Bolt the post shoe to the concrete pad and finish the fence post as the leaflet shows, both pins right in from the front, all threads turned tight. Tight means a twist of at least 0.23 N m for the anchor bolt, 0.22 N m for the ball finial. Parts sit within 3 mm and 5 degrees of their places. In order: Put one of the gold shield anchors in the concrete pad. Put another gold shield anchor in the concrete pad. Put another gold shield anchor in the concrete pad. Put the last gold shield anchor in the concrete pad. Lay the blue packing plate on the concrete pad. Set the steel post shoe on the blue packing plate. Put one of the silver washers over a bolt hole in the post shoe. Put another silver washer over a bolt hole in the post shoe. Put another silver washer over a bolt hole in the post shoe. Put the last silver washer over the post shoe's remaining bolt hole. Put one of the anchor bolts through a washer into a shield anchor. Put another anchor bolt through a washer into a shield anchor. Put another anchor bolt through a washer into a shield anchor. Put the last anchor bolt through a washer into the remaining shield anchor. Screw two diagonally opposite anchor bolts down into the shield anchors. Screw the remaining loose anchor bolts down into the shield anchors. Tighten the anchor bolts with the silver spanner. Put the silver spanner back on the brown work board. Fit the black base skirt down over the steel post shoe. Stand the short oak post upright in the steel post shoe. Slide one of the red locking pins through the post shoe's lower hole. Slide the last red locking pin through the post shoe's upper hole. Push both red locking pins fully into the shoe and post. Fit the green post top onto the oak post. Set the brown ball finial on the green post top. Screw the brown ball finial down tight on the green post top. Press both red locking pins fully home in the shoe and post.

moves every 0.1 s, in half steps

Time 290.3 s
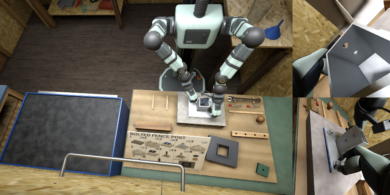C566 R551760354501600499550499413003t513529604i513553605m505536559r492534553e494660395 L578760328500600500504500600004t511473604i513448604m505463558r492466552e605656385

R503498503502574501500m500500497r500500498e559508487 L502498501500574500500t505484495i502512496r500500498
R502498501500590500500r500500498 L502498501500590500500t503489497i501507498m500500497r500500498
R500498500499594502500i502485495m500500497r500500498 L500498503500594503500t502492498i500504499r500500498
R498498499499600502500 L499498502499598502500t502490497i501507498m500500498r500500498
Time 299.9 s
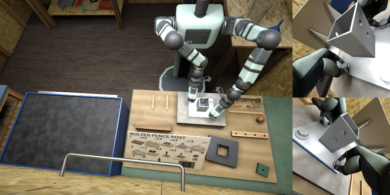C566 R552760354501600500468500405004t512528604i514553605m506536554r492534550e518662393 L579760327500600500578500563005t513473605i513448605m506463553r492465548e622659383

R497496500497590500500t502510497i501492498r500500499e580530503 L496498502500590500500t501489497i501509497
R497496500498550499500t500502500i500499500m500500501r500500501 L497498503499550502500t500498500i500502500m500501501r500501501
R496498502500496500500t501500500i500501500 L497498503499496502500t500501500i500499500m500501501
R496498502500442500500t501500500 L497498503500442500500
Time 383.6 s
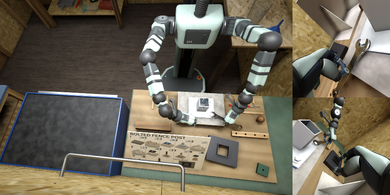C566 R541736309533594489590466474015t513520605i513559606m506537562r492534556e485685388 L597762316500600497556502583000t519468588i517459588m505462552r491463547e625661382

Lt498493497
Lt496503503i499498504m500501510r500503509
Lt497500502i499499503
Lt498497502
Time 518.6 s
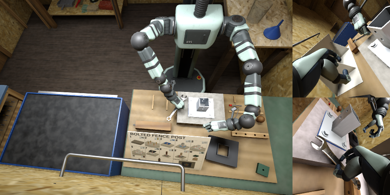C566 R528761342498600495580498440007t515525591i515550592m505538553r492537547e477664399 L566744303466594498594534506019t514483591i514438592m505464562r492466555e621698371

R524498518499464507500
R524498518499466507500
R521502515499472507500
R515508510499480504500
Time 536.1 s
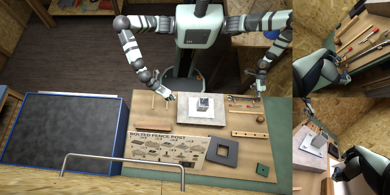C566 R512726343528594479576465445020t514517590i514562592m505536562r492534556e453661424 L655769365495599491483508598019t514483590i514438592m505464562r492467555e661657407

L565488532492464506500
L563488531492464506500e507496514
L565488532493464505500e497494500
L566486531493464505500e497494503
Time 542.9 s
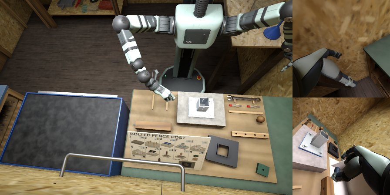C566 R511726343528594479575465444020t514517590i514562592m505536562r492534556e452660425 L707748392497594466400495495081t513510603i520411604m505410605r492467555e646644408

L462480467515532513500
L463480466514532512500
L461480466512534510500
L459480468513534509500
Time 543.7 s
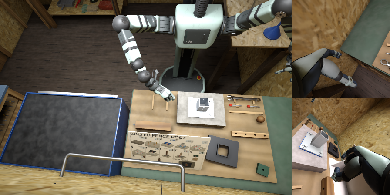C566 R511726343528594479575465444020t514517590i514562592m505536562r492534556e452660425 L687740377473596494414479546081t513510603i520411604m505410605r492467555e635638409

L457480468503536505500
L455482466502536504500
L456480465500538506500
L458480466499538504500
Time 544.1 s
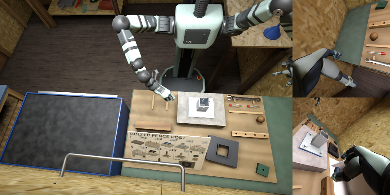C566 R511726343528594479575465444020t514517590i514562592m505536562r492534556e452660425 L677735369469595504432475569081t513510603i520411604m505410605r492467555e632636410

L455480466497536503500
L452480467496536502500
L454480465494536500500
L452480464493536499500
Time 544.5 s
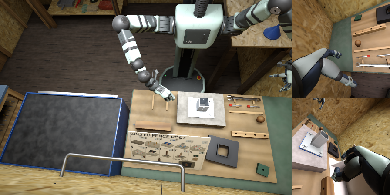C566 R511726343528594479575465444020t514517590i514562592m505536562r492534556e452660425 L667731361470595509453477585081t513510603i520411604m505410605r492467555e629635411

L451478465491536498500
L452478467490536499500
L452478467489536498500
L452480467487534497500
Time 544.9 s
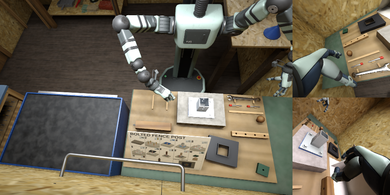C566 R511726343528594479575465444020t514517590i514562592m505536562r492534556e452660425 L656727354475596509479485597081t513510603i520411604m505410605r492467555e627634411

L451480465487534497500
L449478464485534495500
L449478464483532496500
L449478467481532494500
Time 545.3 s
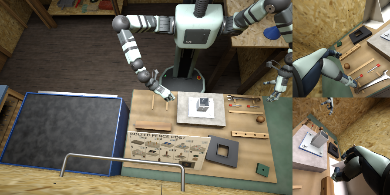C566 R511726343528594479575465444020t514517590i514562592m505536562r492534556e452660425 L645722345480598503504497600081t513510603i520411604m505410605r492467555e625634411

L449478467480530493500
L448478466478528492500e479502490
L448478466477528490500
L448478466477528490500
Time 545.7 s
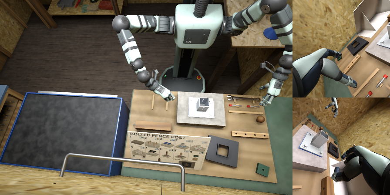C566 R510726343528594479575465444020t514517590i514562592m505536562r492534556e452660425 L633717337486599491526513596081t513510603i520411604m505410605r492467555e621634410

L449478467478528492500
L457480471481526491500
L467486477484520494500
L478490486488512495500
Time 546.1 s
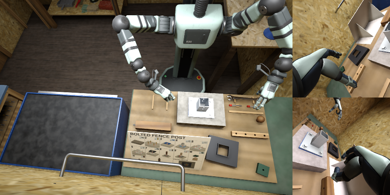C566 R510726343528594479575465444020t514517590i514562592m505536562r492534556e452660425 L625714331489597480542522588081t513510603i520411604m505410605r492467555e619634409

L491494495
hold
hold
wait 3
L503500503
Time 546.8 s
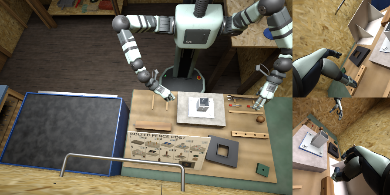C566 R511726343528594479575465444020t514517590i514562592m505536562r492534556e452660425 L624713330490597478544524587081t513510603i520411604m505410605r492467555e618634409

hold
hold
hold
B502496493
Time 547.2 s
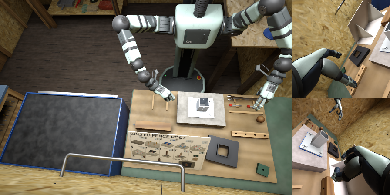C566 R510726343528594479575465444020t514517590i514562592m505536562r492534556e452660425 L624714329490597478544524587081t513510603i520411604m505410605r492467555e619634409

B504489479
B507480462
B510472448
B512467439
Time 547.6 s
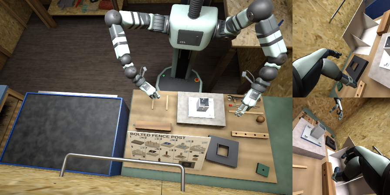C566 R485726348524594475568465435020t514517590i514562592m505536562r492534556e440661435 L596714320487597480555524580081t513510603i520411604m505410605r492467555e603634401

B513465436
B512466437
B510470443
B508477455
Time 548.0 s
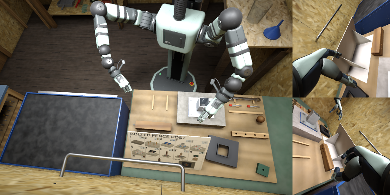C566 R448726362520594471554465424020t514517590i514562592m505536562r492534556e421660456 L552713314484597483568524569081t513510603i520411604m505410605r492467555e575634392

B506484470
B503493486
B504495489
B508491478
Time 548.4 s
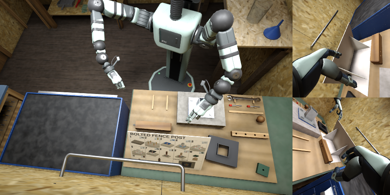C566 R440726367518594470550465421020t514517590i514562592m505536562r492534556e415660463 L541714313482597483572524565081t513510603i520411604m505410605r492467555e565634389

B514483462
B519477448
B522472439
B523471435
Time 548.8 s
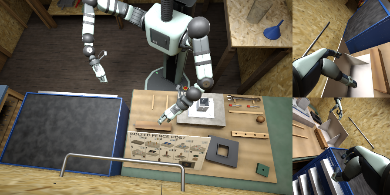C566 R410727381513594468536465414020t514517590i514562592m505536562r492534556e404661478 L500714312480597487582524552081t513510603i520411604m505410605r492467555e541634383

B523472437
B520476445
B515481457
B510487471
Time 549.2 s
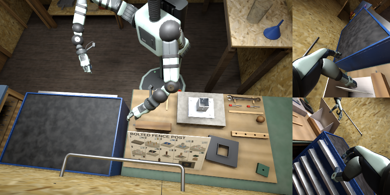C566 R386726399508594466522465409020t514517590i514562592m505536562r492534556e395660498 L465713317479597490589524539081t513510603i520411604m505410605r492467555e514634381

B504494488
hold
hold
hold
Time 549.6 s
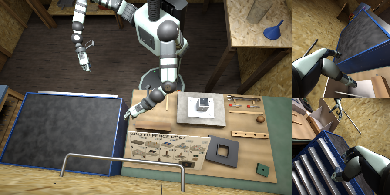C566 R386726400507594466522465409020t514517590i514562592m505536562r492534556e394660501 L464713317478597490589524538081t513510603i520411604m505410605r492467555e510634381

hold
L495498503500502500500
hold
hold
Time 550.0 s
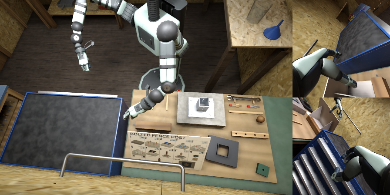C566 R385726400508594466522465409020t514517590i514562592m505536562r492534556e394660500 L463713317478597490590524537081t513510603i520411604m505410605r492467555e510634381

hold
hold
L520496496500492503500t500499500i500501500m500502500
L538494493502482504500t500497501i500502501
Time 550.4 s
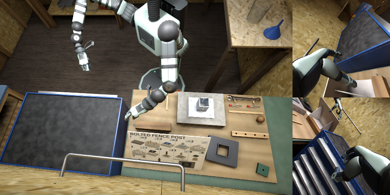C566 R385726400507594466522465409020t514517590i514562592m505536562r492534556e394660500 L465713316477597490588525541081t513509603i520412605m505411605r492467555e511634381

L557490489503472508500t500491503i500505502m500506501r500499498
L568490485504466511500t500499500i501500500m500501500r500499500e514492512
L573490483504464511500t500502500i500499500r500500501e492496512
L573488483503464508500e478500510
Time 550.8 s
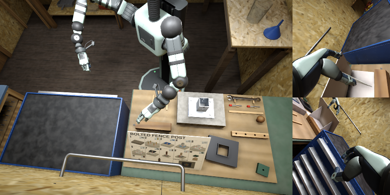C566 R385726400507594466522465409020t514517590i514562592m505536562r492534556e394660500 L480711313473595486572529563081t513508604i520414605m505413605r492466556e514632384

L570488484503466508500e475504505
L571490485504464511500e474508499
L571490485504464511500e481506497
L573490483502464510500e494502498
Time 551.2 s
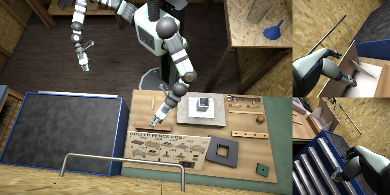C566 R385726400507594466522465409020t514517590i514562592m505536562r492534556e394660500 L495709308470594481550532580081t513509604i520413605m505413605r492466556e509633385

L573492483502464510500e492506493
L573494483505464510500e491508489
L570496484505466510500e499504492
L570498484502466510500
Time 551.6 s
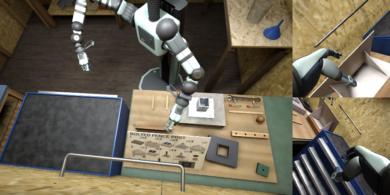C566 R385726400507594466522465409020t514517590i514562592m505536562r492534556e394660500 L511708304469592476524532592081t513509604i520412605m505413605r492466556e509634383

L573498483502464510500
L573498483505464510500
L573498483505464510500
L570500484502464510500
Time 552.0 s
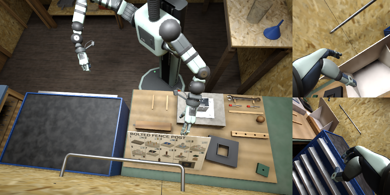C566 R385726400507594466522465409020t514517590i514562592m505536562r492534556e394661500 L526707299469590470496530595081t513509604i520412605m505413605r492466556e512634382

L568500482502464510500
L571498482505464510500
L571500485505464510500
L571500485504464511500
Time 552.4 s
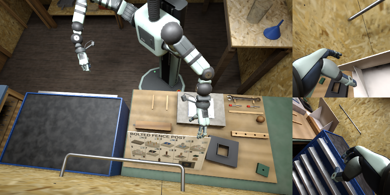C566 R385726400507594466522465409020t514517590i514562592m505536562r492534556e394661500 L542708295471589465467525591081t513509604i520412605m505413605r492466556e514635379

L570498484502464510500
L571498482503464508500e498514475
L570500484505464510500
L570500484505464510500
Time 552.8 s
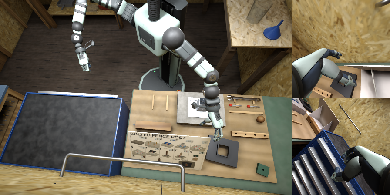C566 R385726400507594466522465409020t514517590i514562592m505536562r492534556e394660500 L557708290475588461442519579081t513509604i520412605m505413605r492466556e515637374

L571498485502464510500
L570498484502464510500
L570498484505464510500
L570500484505464510500
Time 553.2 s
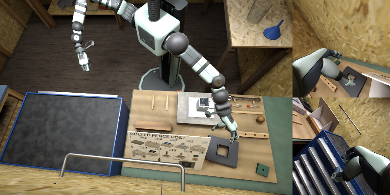C566 R385726400507594466522465409020t514517590i514562592m505536562r492534556e394660500 L573707286479588457421511561081t513509604i520412605m505413605r492466556e519639369

L570500484502466510500
L570502484502464510500
L568514485503464508500
L564532484503466508500
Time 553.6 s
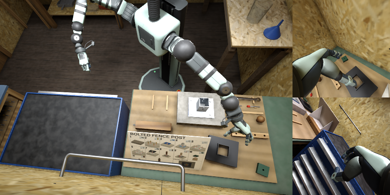C566 R385726400507594466522465409020t514517590i514562592m505536562r492534556e394660500 L588710281485588455407503537081t513509604i520412605m505413605r492466556e526644363

L549562487502476507500
L531588492502484504500
L514600499
L503604503
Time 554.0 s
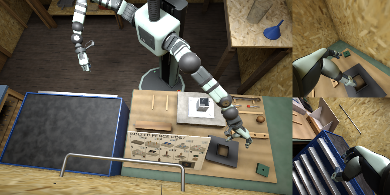C566 R385726400507594466522465409020t514517590i514562592m505536562r492534556e394660500 L594730279487588455404500528081t513509604i520412605m505413605r492466556e532653354

L502604504
L502602504
L500594503
L500584503
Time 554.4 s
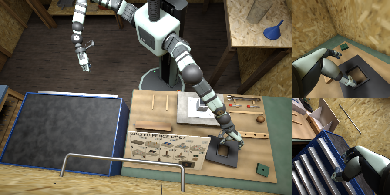C566 R385726400507594466522465409020t514517590i514562592m505536562r492534556e394660500 L594752279487588455404500528081t513509604i520412605m505413605r492466556e535665347

L500562503
L499540504
L499518504
hold
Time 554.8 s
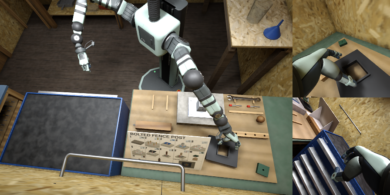C566 R385726400507594466522465409020t514517590i514562592m505536562r492534556e394660500 L594760279487588454404500528081t513509604i520412605m505413605r492466556e537671344

hold
L499498502
hold
L500498503
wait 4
L497496503
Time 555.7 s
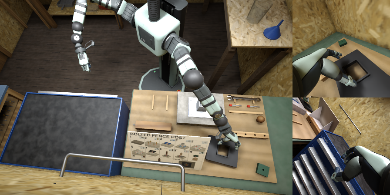C566 R385726400507594466522465409020t514517590i514562592m505536562r492534556e394660500 L594760279487588454404500528081t513509604i520412605m505413605r492466556e537671344

hold
hold
hold
L495514503
L489530504
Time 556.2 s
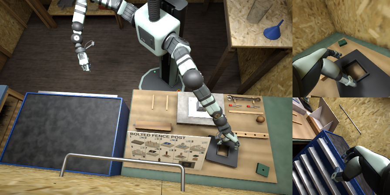C566 R385726400507594466522465409020t514517590i514562592m505536562r492534556e394660500 L593760280487588454404500528081t513509604i520412605m505413605r492466556e537671344

L490534505
L495532503
L499530504
L500524503
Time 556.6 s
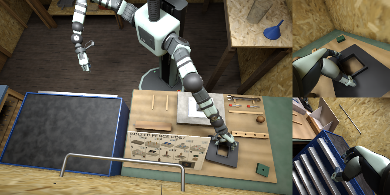C566 R385726400507594466522465409020t514517590i514562592m505536562r492534556e394660500 L592768280487588454404500528081t513509604i520412605m505413605r492466556e538676342

L500512503500500503500
hold
hold
L500502503500500500500t500496501i500502501m499503501
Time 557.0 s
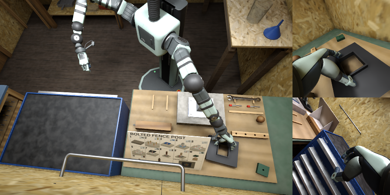C566 R385726400507594466522465409020t514517590i514562592m505536562r492534556e394660500 L592770280487588454404500528081t513509604i520412605m506412605r492466556e539677342

Lt500493501i500506501m499506501
Lt500490500i500509500m499510500
Lt500496500i500509499m499513500
L499502502t500497499m499507500
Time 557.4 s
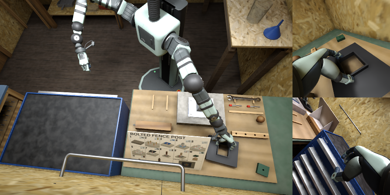C566 R385726400507594466522465409020t514517590i514562592m505536562r492534556e394660500 L592770280487588454404501528067t513500605i520422606m506419605r492466556e538677342

Lt500501500i500493500m499505501
Lt500494501i500502501r500500499
Lt500483501i500510500m499509500r500500498
Lt501472498i499518499m499514499r500500497
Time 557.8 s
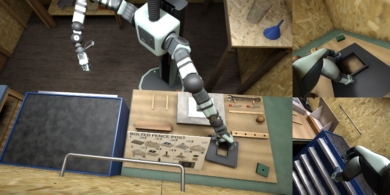C566 R385726400507594466522465409020t514517590i514562592m505536562r492534556e394660500 L592770280487588454404501528066t513500605i520422606m506421605r492466555e538677342

Lt502469497i499516499m499515498
Lr500500498
Lr500500498
Lm499514499r500500498
Lr500500498
hold
L500498503r500500498
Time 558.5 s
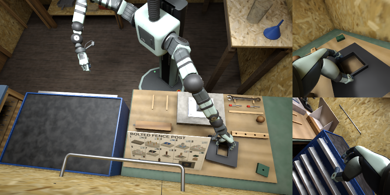C566 R385726400507594466522465409020t514517590i514562592m505536562r492534556e394660500 L592770280487588454404500528062t513498605i520423605m506423604r492466550e538677342

L500480503
L500458503
L506438508r500499498e484462513
L514424517500498500500
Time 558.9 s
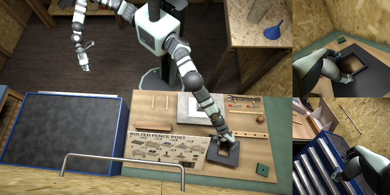C566 R385726400507594466522465409020t514517590i514562592m505536562r492534556e394661500 L592765280486588455404500528062t513498605i519423605m506423605r492466549e537672344

L523414525
L530404529500498500500
L535400530r500499499
L533400529500496500500
